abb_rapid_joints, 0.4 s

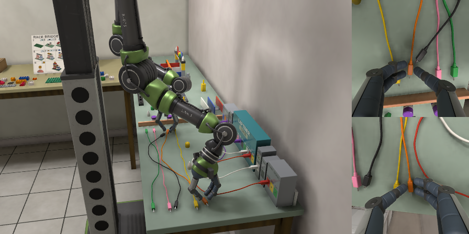R joints 34 -3 73 -29 -98 -45, 281 -422 805, 0 0 -100, 97 25 0, 13, tips 0 -15 144, 12 15 145, -12 15 145. L joints -37 -12 82 15 -107 22, 223 77 805, 0 0 -100, -97 25 0, 13, tips 0 15 144, 12 -15 146, -12 -15 146. Torso joints 816. Base. Camera 70 -1223 1508, 13 89 -44, 99 -16 -2
T_ROB_R: MoveAbsJ [34.2,-3.2,73.2,-29.2,-98.0,-45.4], vmax, fine, tool0;
T_ROB_R: g_MoveTo 12.9;
T_ROB_R: Set_thumb [0.0,-14.7,143.8];
T_ROB_R: Set_index [11.5,15.3,145.5];
T_ROB_R: Set_middle [-11.5,15.3,145.4];
T_ROB_L: MoveAbsJ [-37.5,-12.2,81.8,15.1,-106.8,22.3], vmax, fine, tool0;
T_ROB_L: g_MoveTo 13.1;
T_ROB_L: Set_thumb [0.0,15.0,144.1];
T_ROB_L: Set_index [11.5,-15.2,145.6];
T_ROB_L: Set_middle [-11.5,-15.2,145.5];
Set_torso [815.8];
Set_base [0.0,0.0,0.0];

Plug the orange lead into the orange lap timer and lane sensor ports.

T_ROB_R: MoveAbsJ [34.2,-2.4,70.5,-29.0,-96.2,-44.8], vmax, fine, tool0;
T_ROB_R: g_MoveTo 17.9;
T_ROB_R: Set_thumb [0.0,-18.3,145.4];
T_ROB_R: Set_index [11.5,16.7,146.1];
T_ROB_R: Set_middle [-11.5,16.8,146.0];
T_ROB_L: MoveAbsJ [-37.5,-11.5,79.2,15.0,-104.9,21.9], vmax, fine, tool0;
T_ROB_L: g_MoveTo 18.0;
T_ROB_L: Set_thumb [0.0,18.0,145.1];
T_ROB_L: Set_index [11.5,-17.2,146.6];
T_ROB_L: Set_middle [-11.5,-17.2,146.5];
Set_base [-0.1,0.0,0.0];
